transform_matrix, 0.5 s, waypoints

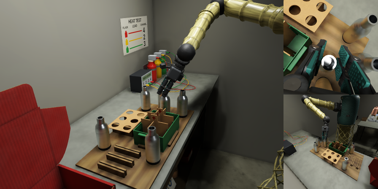R 701 -305 162, 49 -6 -87, -13 -99 -1, 30. Camera 736 672 555, 7 -92 -39, -100 -5 -6
matrix: 0.860 -0.128 0.494 0.701 -0.116 -0.992 -0.057 -0.305 0.497 -0.008 -0.868 0.162; gripper: 0.030

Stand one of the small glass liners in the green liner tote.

matrix: 0.866 0.011 0.499 0.704 0.008 -1.000 0.008 -0.253 0.499 -0.003 -0.866 0.298; gripper: 0.021
